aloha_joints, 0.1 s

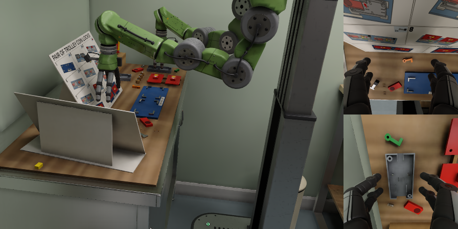R joints 40 19 53 34 130 135 -1, 486 -541 51, 0 0 -100, -1 100 0, 84, tips 18 -50 147, 18 50 147, -18 50 147, -18 -50 147. L joints -10 16 73 20 125 141 -134, 591 107 115, 0 0 -100, 0 -100 0, 126, tips 18 74 147, 18 -74 147, -18 -74 147, -18 74 147. Torso joints 742. Base. Camera 236 1383 621, 8 -91 -41, -99 -11 6
[-0.174, 0.286, 1.272, 0.350, 2.190, 2.456, -2.347, 1.00, 0.018, 0.074, 0.147, 0.018, -0.074, 0.147, -0.018, -0.074, 0.147, -0.018, 0.074, 0.147, 0.703, 0.331, 0.930, 0.597, 2.263, 2.355, -0.019, 0.67, 0.018, -0.050, 0.147, 0.018, 0.050, 0.147, -0.018, 0.050, 0.147, -0.018, -0.050, 0.147, 0.742, 0.000, 0.000, 0.000]

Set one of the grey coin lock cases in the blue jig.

[-0.175, 0.287, 1.272, 0.350, 2.190, 2.456, -2.347, 1.00, 0.018, 0.074, 0.147, 0.018, -0.074, 0.147, -0.018, -0.074, 0.147, -0.018, 0.074, 0.147, 0.703, 0.328, 0.881, 0.620, 2.296, 2.307, 0.014, 0.67, 0.018, -0.050, 0.146, 0.018, 0.051, 0.147, -0.018, 0.051, 0.147, -0.018, -0.051, 0.147, 0.742, 0.000, 0.000, 0.000]
